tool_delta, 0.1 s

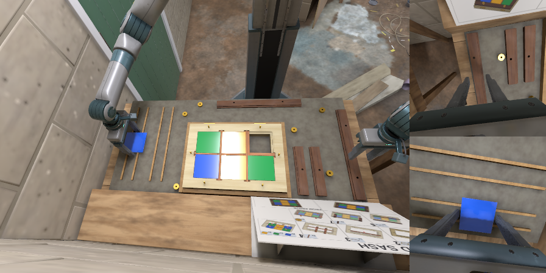R -439 840 421, 0 100 0, -8 0 -100, 110. L 455 789 284, 0 100 0, -100 0 9, 49. Base. Camera 881, -12 89 45, 99 13 0

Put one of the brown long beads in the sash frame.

R500500500500500500460 L500500500 B500500500
